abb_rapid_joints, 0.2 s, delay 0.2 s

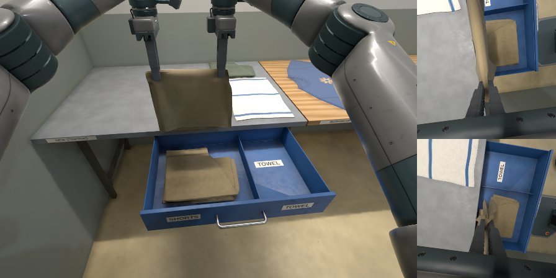R joints 106 13 -84 51 -83 107 -50, 751 -126 1048, 0 0 -100, -100 1 0, 8. L joints 106 8 -84 46 96 -107 -51, 755 84 1049, 0 0 -100, -100 2 0, 10. Torso joints 571. Base. Head -7 41. Camera 140 -10 1304, 74 -9 -66, -12 -99 0
T_ROB_R: MoveAbsJ [106.3,13.1,-84.5,51.0,-83.4,106.8,-49.6], vmax, fine, tool0;
T_ROB_R: g_MoveTo 8.4;
T_ROB_L: MoveAbsJ [106.2,7.7,-83.9,45.8,95.9,-106.8,-51.2], vmax, fine, tool0;
T_ROB_L: g_MoveTo 10.3;
Set_torso [571.5];
Set_base [0.0,0.0,0.0];
Set_head [-6.9,41.3];

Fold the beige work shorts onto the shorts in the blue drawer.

T_ROB_R: MoveAbsJ [106.3,13.0,-84.5,51.0,-83.5,106.8,-49.6], vmax, fine, tool0;
T_ROB_R: g_MoveTo 6.9;
T_ROB_L: MoveAbsJ [106.2,7.6,-83.9,45.6,95.8,-106.9,-51.3], vmax, fine, tool0;
T_ROB_L: g_MoveTo 7.8;
Set_base [0.1,0.0,0.0];
